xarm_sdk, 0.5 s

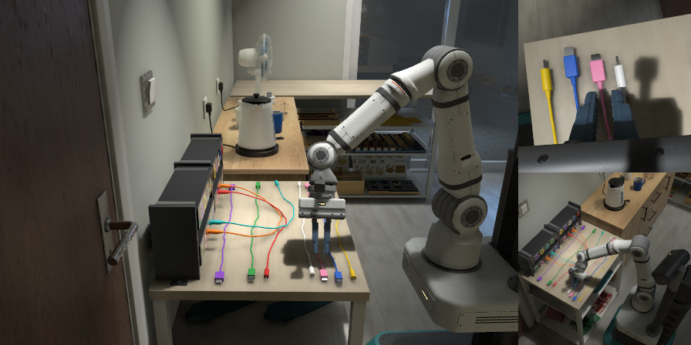R 472 184 50, 6 49 -87, 99 -13 -1, 14. Base. Camera 637 1154 624, -2 -93 -36, -100 2 -1
arm.set_servo_cartesian([472.0, 183.6, 50.4, -179.5, -29.6, 82.3])
arm.set_gripper_position(107)
base.move(0.0, 0.0, 0.0)

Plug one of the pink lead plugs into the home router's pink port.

arm.set_servo_cartesian([468.0, 192.0, 37.4, -179.6, -29.6, 90.0])
